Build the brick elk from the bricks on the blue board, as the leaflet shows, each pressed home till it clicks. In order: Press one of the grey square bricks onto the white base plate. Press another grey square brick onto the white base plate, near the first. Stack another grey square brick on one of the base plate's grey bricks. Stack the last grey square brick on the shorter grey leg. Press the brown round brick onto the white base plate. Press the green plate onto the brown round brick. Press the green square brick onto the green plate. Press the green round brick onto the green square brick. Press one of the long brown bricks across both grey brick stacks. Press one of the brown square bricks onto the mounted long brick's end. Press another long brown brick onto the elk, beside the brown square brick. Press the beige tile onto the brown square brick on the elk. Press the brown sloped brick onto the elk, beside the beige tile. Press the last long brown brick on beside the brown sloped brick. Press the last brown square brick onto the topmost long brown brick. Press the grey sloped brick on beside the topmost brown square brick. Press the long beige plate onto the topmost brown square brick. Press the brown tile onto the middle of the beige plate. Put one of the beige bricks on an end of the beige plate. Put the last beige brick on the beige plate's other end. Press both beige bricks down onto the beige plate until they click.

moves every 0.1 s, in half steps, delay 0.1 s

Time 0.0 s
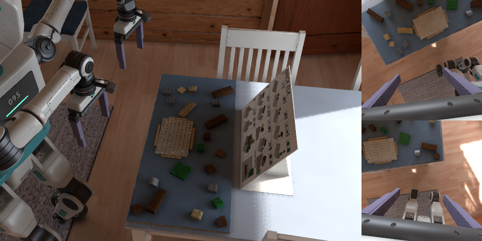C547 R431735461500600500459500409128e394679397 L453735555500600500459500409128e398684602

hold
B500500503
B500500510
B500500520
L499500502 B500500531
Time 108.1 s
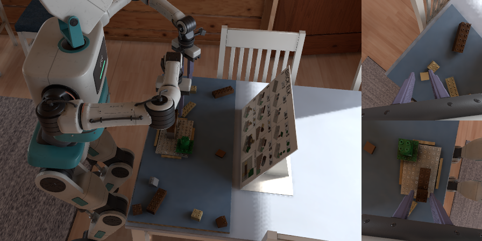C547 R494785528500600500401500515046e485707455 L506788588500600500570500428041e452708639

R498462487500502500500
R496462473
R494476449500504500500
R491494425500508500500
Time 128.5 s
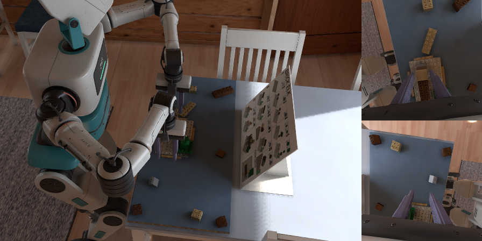C547 R488773464500600500401500514046e459703394 L494782529500600500599500485046e483705602

hold
hold
hold
R503502499500496500500
R508502498500492500500
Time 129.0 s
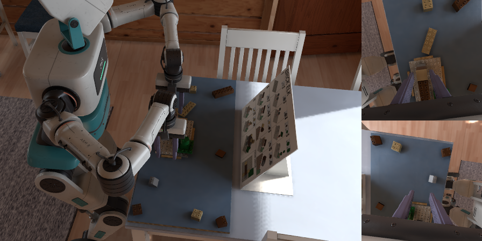C547 R488773464500600500401500513046e459703395 L494782529500600500599500485046e483705602

R515500494500490500500
R522500494500486500500
R527502492502482501500
R532502488502476501500
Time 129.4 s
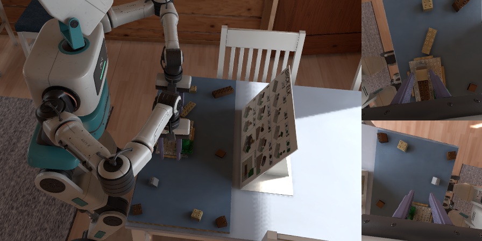C547 R492773463500600500400500505046e459703395 L494782529500600500599500485046e483705602

R538502484501472498500
R542502482501470498500
R545504479501466498500
R548506474501462498500
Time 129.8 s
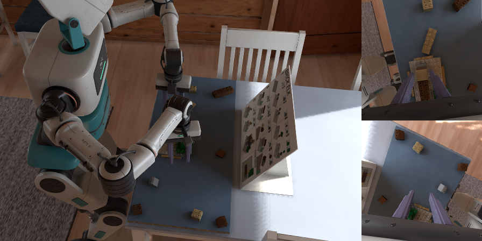C547 R502774459500600502402500480046e460704395 L494782529500600500599500485046e483705602

R548506469501460498500e504500505
R550504466499460497500e504496505
R551504461499458497500
R551508457499456497500
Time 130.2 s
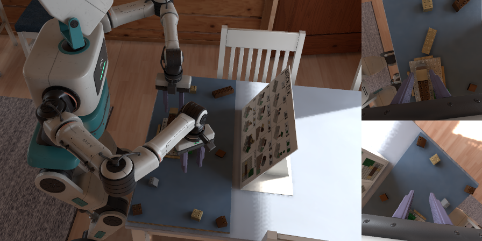C547 R511775452500600502411501455046e460705396 L494782529500600500599500485046e483705602

R548510453499454497500
R546508452499454497500
R543508450499456497500
R539510449498456499500
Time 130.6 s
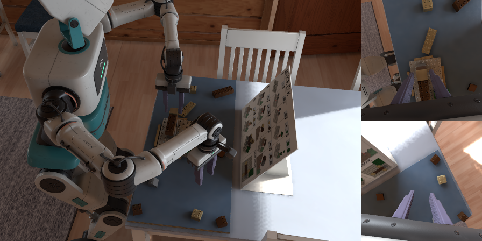C547 R522776442500600502431502427046e461706396 L494782529500600500599500485046e483705602

R536510447498456499500
R531510446498458499500
R528510449498462499500
R524510452498464499500
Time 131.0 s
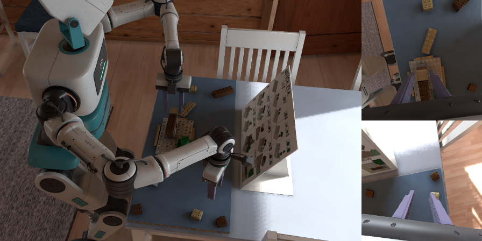C547 R530779429500600502461501408046e462708397 L494782529500600500599500485046e483705602

R519508456498466499500
R516506458498470499500
R513506464498474499500
R510506469498478499500
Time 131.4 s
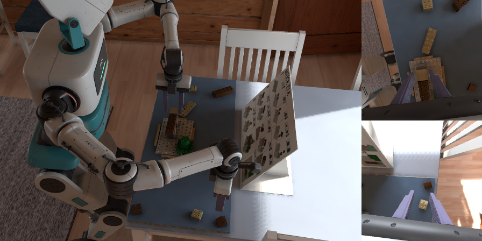C547 R533781420500600501483501401046e462709397 L494782529500600500599500485046e483705602

R509506475498482499500
R507504479498486499500
R503502486498490499500
R502500492
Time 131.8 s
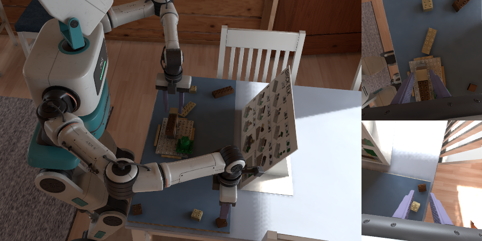C547 R535782416500600500494500400046e462710397 L494782529500600500599500485046e483705602

hold
R500500500
hold
hold
R500506500500494500500 L502486501
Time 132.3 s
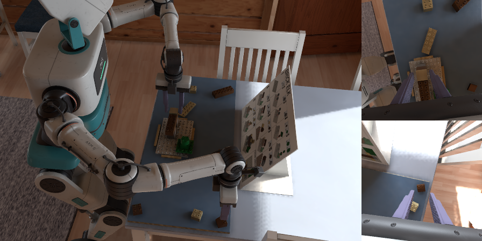C547 R535782415500600500494500400046e462710397 L494782529500600500599500485046e483705602

R499514502500490500500 L506472506502502501500
R499522502499484502500 L518470517502508501500
R499530502500480500500 L531478526500516500500
R498536504500480500500 L551492541500524500500
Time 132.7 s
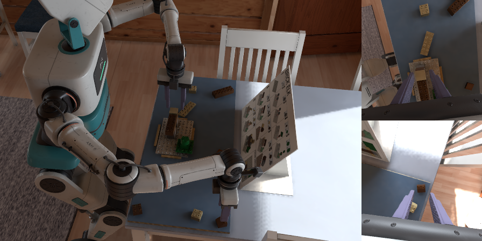C547 R535785415500600500504500400046e462711397 L496777531500600500598500481046e482703603

R497538501500482500500 L563506555500532500500
R499536502500486500500 L570516561500536500500
R500532500500492500500 L571518561500536500500
R500524500 L573520562501536498500
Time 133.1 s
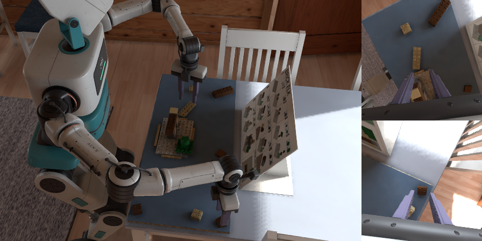C547 R534793416500600500516500401046e463714397 L510778543499600500591501458046e479704610

R500516500 L573520562501536498500
L574520561501536498500
L573520562500536500500
L573520562500536500500
